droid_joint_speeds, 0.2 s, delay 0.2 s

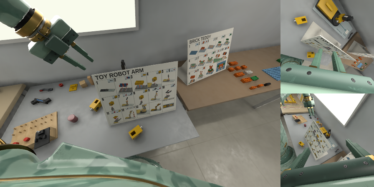R joints 106 58 -44 92 -87 107 -86, 480 -232 557, 22 82 -53, 91 3 42, 110. L joints 138 79 -101 133 -102 94 80, 408 268 347, 32 -29 -90, 72 -54 43, 30. Torso joints 253. Base. Head 13 55. Camera 173 16 556, 56 12 -82, 22 -98 0

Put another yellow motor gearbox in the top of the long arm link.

[0.00, 0.01, 0.00, 0.00, 0.00, 0.00, 0.00, 0.00, 0.07, -0.98, 0.08, 0.05, 0.30, -0.01, 0.05, 0.73, -0.001, 0.000, 0.000, 0.00, 0.00, 0.00]
